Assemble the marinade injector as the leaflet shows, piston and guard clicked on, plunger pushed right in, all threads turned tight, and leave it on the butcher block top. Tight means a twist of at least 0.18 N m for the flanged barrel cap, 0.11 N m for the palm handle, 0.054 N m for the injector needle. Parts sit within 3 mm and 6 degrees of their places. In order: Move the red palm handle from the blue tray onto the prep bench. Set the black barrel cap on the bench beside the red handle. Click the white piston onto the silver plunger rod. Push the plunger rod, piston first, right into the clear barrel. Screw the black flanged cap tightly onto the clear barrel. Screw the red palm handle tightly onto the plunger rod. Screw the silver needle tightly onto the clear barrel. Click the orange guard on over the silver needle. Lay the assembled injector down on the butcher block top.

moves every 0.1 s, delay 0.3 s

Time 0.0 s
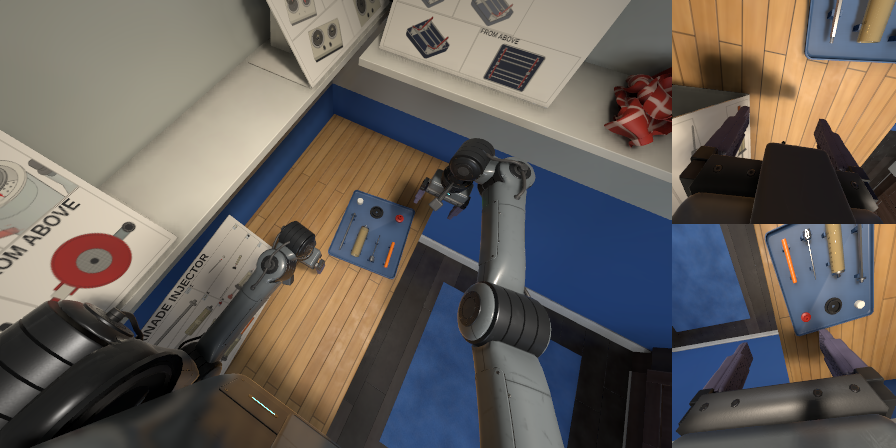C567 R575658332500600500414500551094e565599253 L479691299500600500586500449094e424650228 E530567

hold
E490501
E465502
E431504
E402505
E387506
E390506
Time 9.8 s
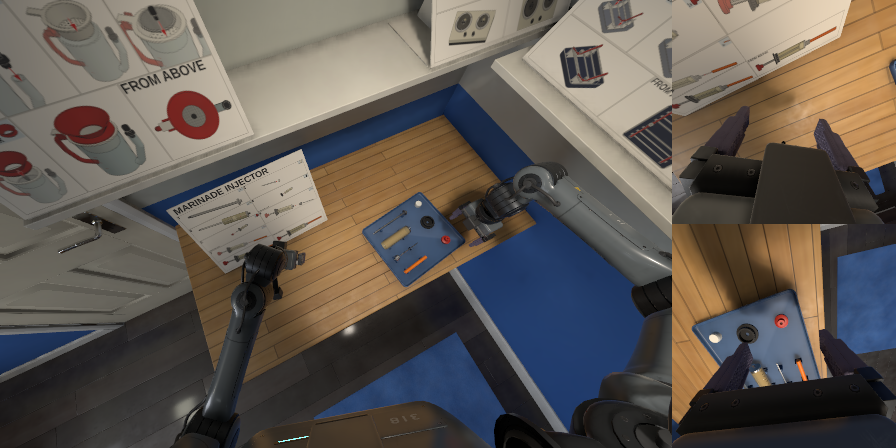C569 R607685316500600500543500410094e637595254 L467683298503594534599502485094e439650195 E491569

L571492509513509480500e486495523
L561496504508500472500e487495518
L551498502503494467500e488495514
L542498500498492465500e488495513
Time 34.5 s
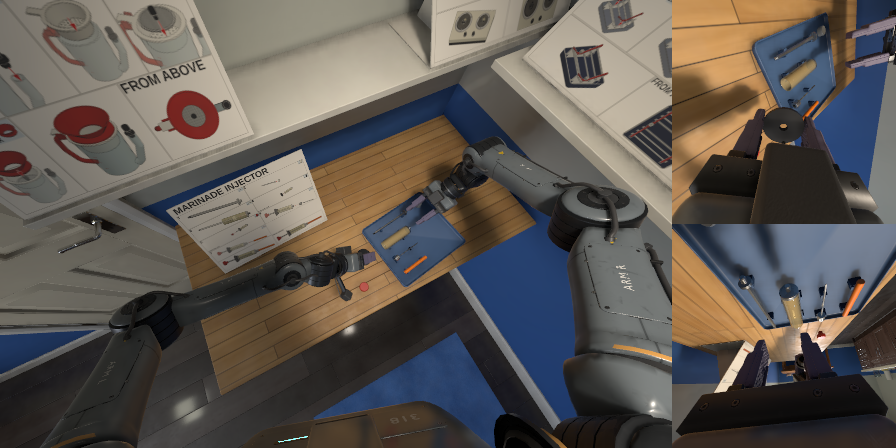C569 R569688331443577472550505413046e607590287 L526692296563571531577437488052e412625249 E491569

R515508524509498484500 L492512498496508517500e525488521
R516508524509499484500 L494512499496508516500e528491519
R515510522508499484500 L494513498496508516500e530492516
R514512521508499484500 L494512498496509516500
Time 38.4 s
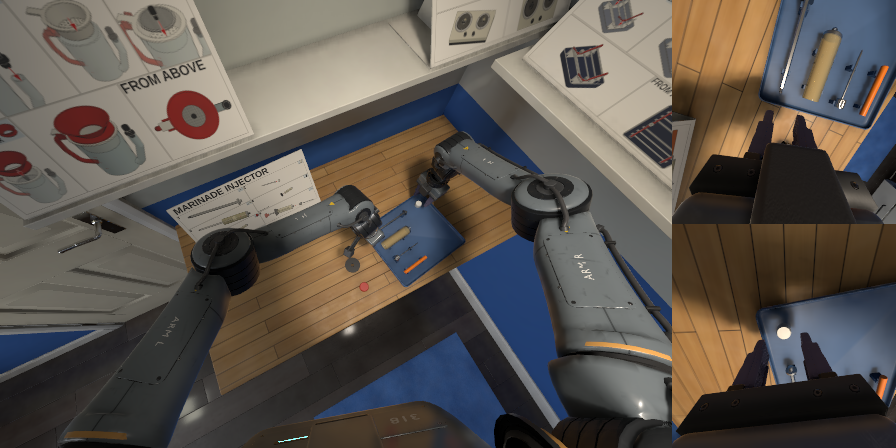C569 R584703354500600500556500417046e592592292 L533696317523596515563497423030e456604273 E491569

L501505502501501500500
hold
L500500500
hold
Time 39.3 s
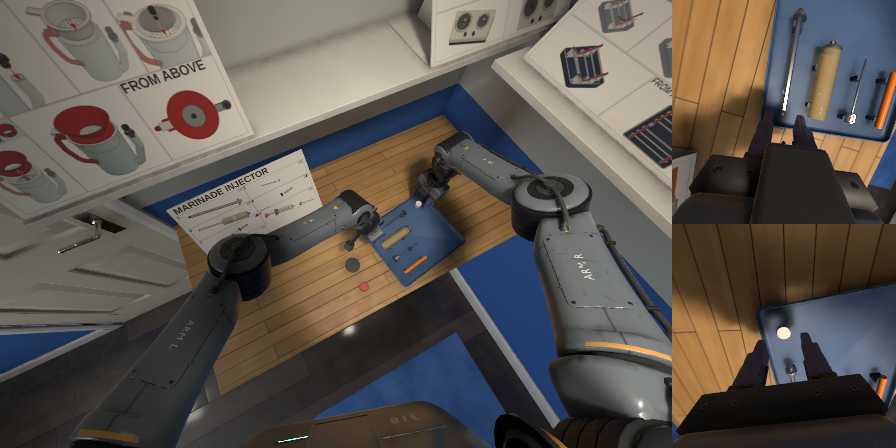C569 R584703354500600500556500417046e592592293 L537702322528594519556500417030e461606271 E491569

R500509502 L502505503501500500500
R499503501
hold
L500500500
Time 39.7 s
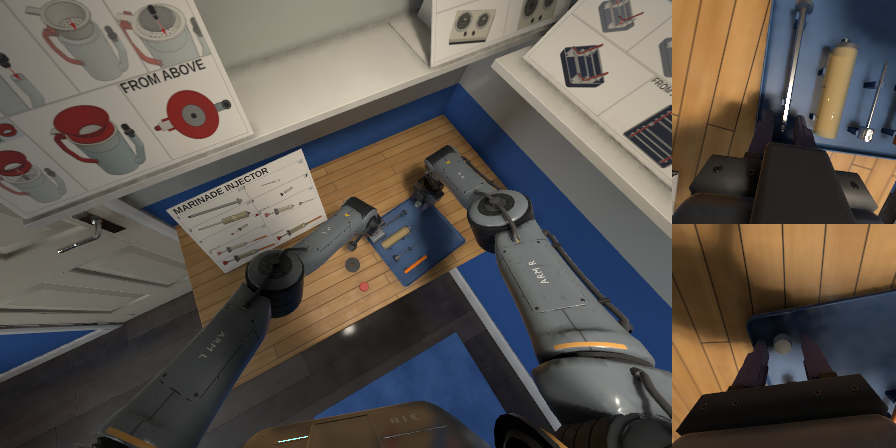C569 R584715354500600500556500417046e578604291 L540713324528594519556500417030e477609264 E491569

L500501500
L500502501501500498500
L501503501502500497500
L500503500501500498500
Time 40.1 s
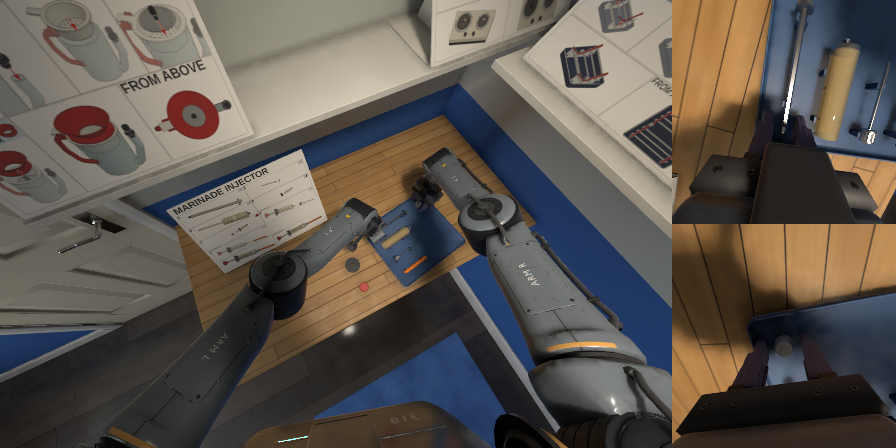C569 R584716354500600500556500417046e576606290 L540713324528594519556500417030e477609264 E491569

L501501500
hold
R500500500500500500460 L500500500500500500470
R500500500500500500460 L500500500
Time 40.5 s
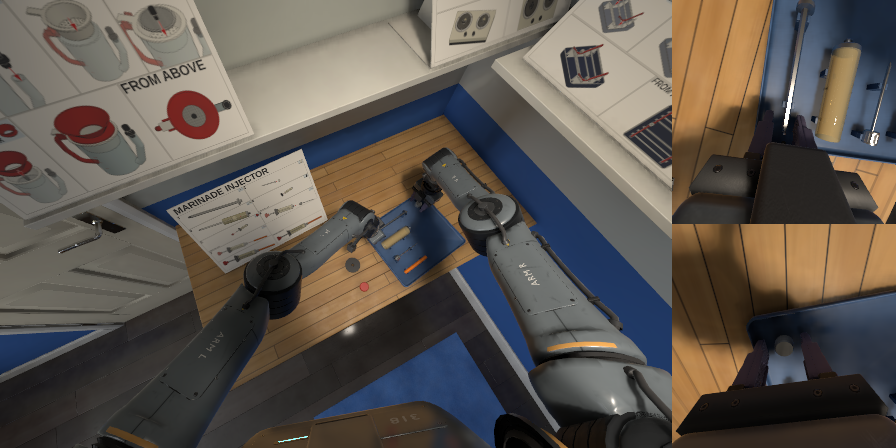C569 R584716354500600500556500417046e576606290 L540714324531593521556500417030e474610264 E491569

R500500500500500500460
hold
R500500500500500500461
hold
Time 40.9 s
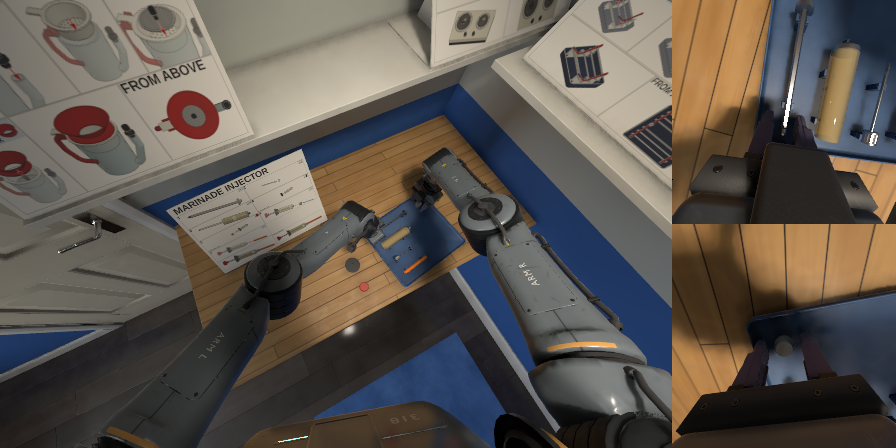C569 R584716354500600500556500417046e576606290 L540714325531593520556500417026e475610264 E491569

hold
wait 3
R500486499499498501500 L500485500501500498500
R500470499499496503500 L501468500502501496500
R499461503498494505500 L499462499504502493500
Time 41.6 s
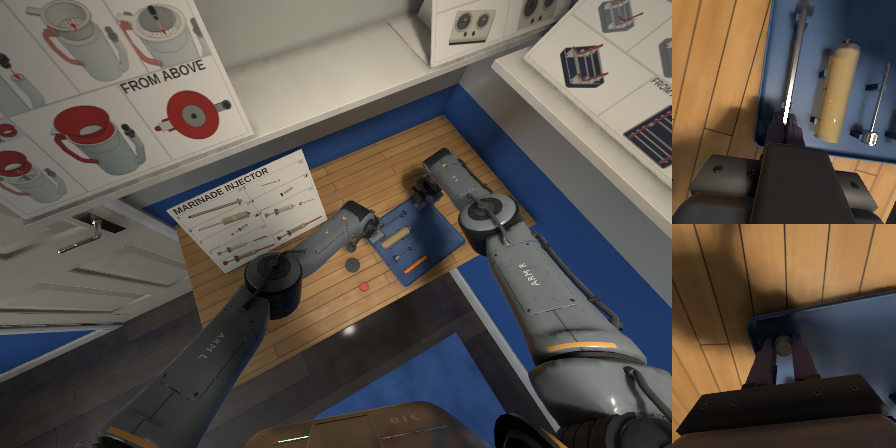C569 R584716354500600500556500417025e576606290 L540714324531593520556500417007e475610264 E491569

R498464499497491507500 L496467489506503489500
R495467494496488509500 L489474481507503486500
R495466491496487511500 L486483473508503485500
R492467487497487511500 L484491467508504485500
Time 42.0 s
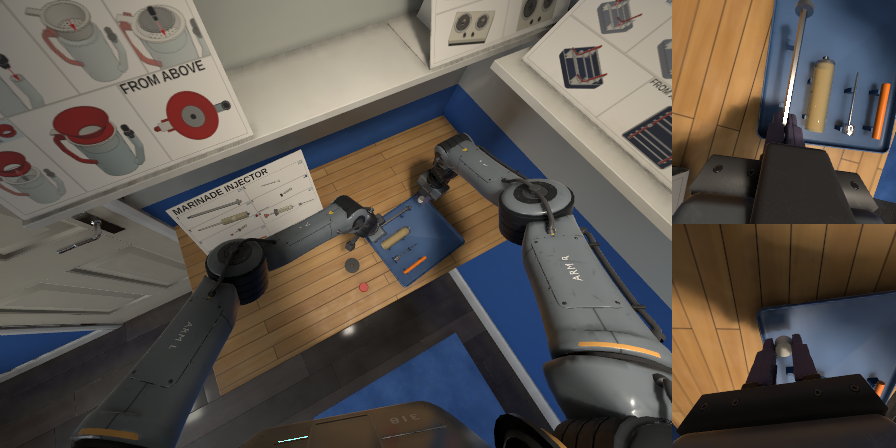C569 R583702354493600497564502423025e591593292 L540700322540588525554499416007e451609270 E491569

R489471480497487511500 L482496463508504484500
R487474475497487512500 L481497464508503484500
R486477472498487513500 L481497464509503485500
R485479472499487512500 L482496465509503486500
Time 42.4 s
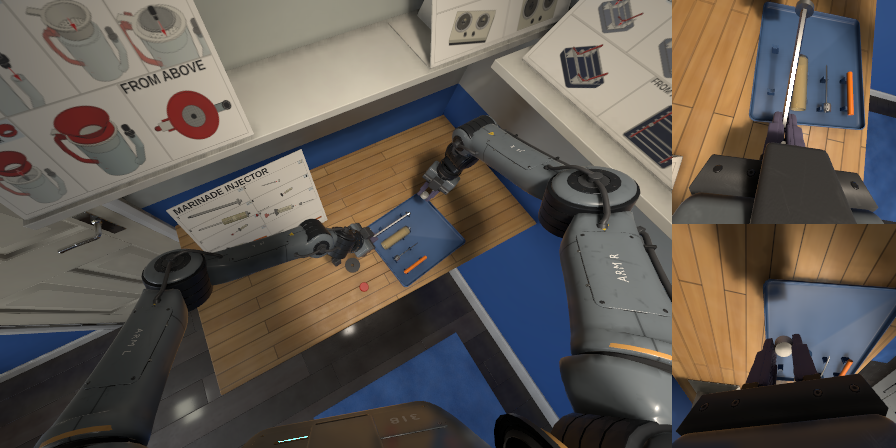C569 R581689350481598491576509435025e600585292 L534695311558575531549498413007e430613266 E491569

R484479472499487512500 L482496468508502487500e469508471
R484478472499488513500 L485497475507502489500e478506477
R485478472500488513500 L491498483505501492500e487505484
R486479471501488513500 L496499491502501496500
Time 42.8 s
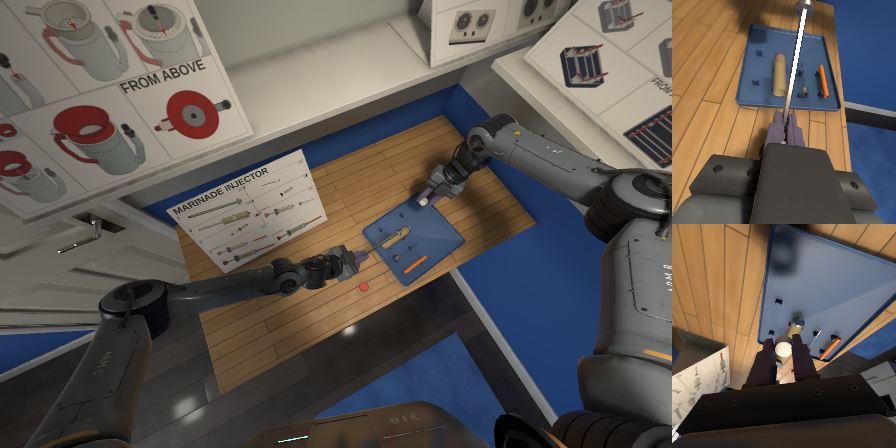C569 R574679338466593484584522451025e613579286 L525693296573557537546499411007e410619253 E491569

R485478472501489514500 L499499497501501498500
R485478473501489514500
R485479472501489514500 L500501499
R484479471502490514500
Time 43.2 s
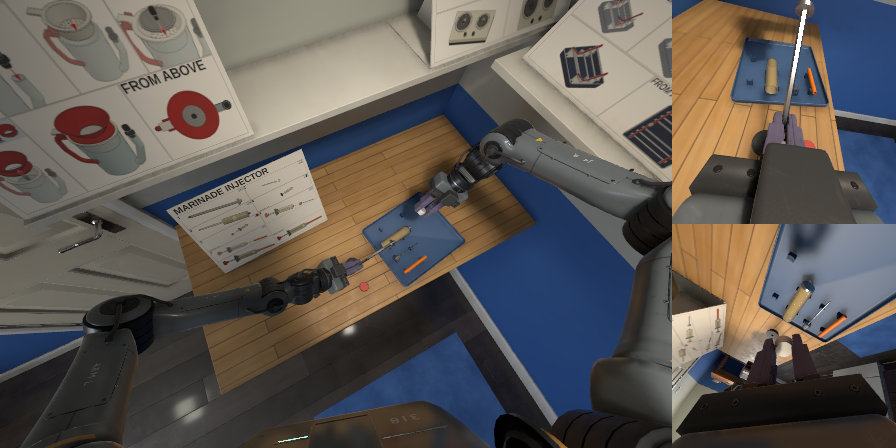C569 R567670325452585477586540467025e623576279 L522692290579547538544500410007e403621246 E491569

R483482471503490514500
R481489473503491513500
R478501480502493511500
R480509486502495509500
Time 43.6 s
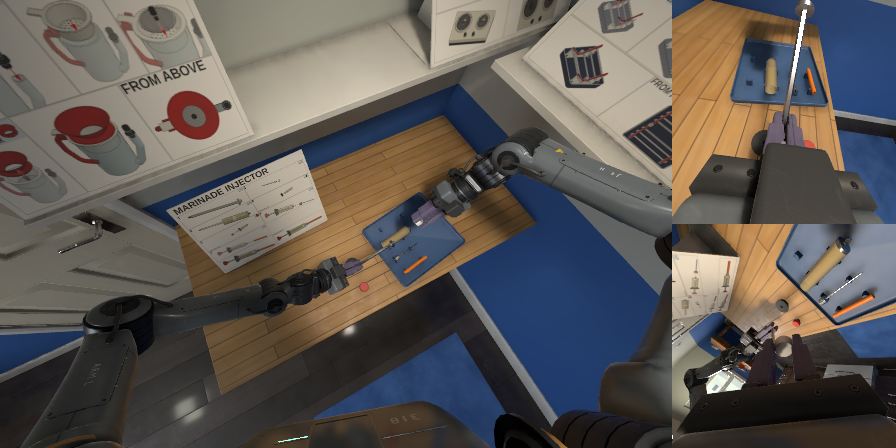C569 R560660312440574471580558483025e631575271 L522692289579547538544500410007e403621246 E491569

R487508492501497506500e498503502
R494504496501498503500
R498501499
R499501499
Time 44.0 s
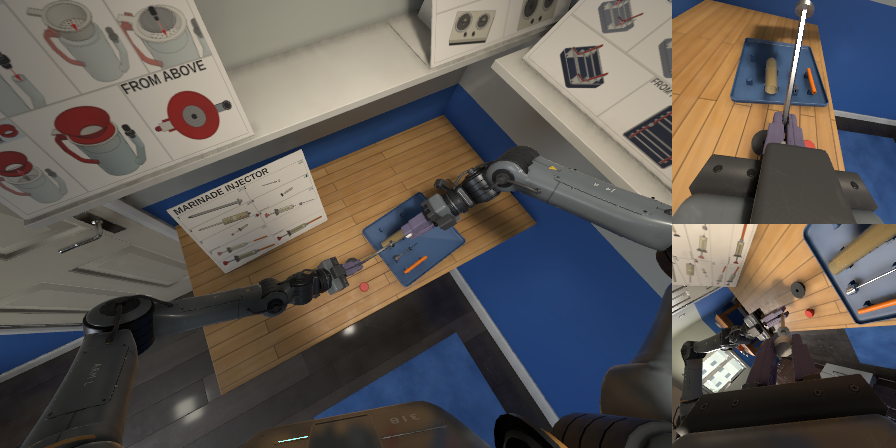C569 R552661304432565467571570493025e633577268 L522692289579547538544500410007e403621246 E491569

hold
hold
R494507497
R488513494499500500500
R487512493
